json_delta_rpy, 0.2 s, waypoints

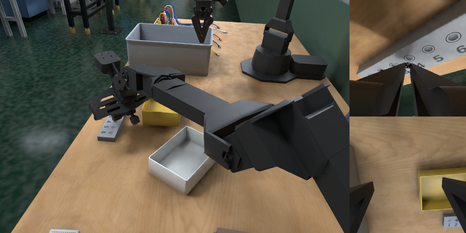R 323 -237 196, -1 1 -100, -4 100 1, 66. L 521 -43 36, 43 -39 -81, 68 74 0, 5. Camera 307 466 427, 9 -80 -59, -99 -13 2

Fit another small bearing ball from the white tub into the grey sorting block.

{"right": {"position": {"x": 0.2, "y": 0.1, "z": -0.1}, "rotation": {"roll": 0.0, "pitch": -0.1, "yaw": 0.0}}, "left": {"position": {"x": 0.7, "y": 0.3, "z": -3.9}, "grip": 0.00}}
